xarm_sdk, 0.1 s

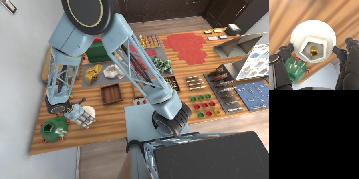R 206 556 908, -1 -1 -100, -77 -64 1, 111, tips 0 -70 177, 30 97 176, 0 64 179, -30 97 176. Base. Camera 1 195 1655, 43 -7 -90, -16 -99 0
arm.set_servo_cartesian([205.8, 556.1, 907.7, 179.2, 0.2, -50.4])
arm.set_gripper_position(619)
arm.move_thumb(0.0, -69.8, 176.6)
arm.move_index(30.3, 97.4, 175.6)
arm.move_middle(0.0, 64.4, 178.8)
arm.move_ring(-30.3, 97.4, 175.6)
base.move(0.0, 0.0, 0.0)

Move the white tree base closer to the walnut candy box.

arm.set_servo_cartesian([254.3, 561.9, 917.4, 179.2, 0.2, -54.4])
arm.set_gripper_position(535)
arm.move_thumb(0.0, -46.6, 177.0)
arm.move_index(30.3, 97.0, 175.8)
arm.move_middle(0.0, 27.8, 175.6)
arm.move_ring(-30.3, 97.0, 175.8)
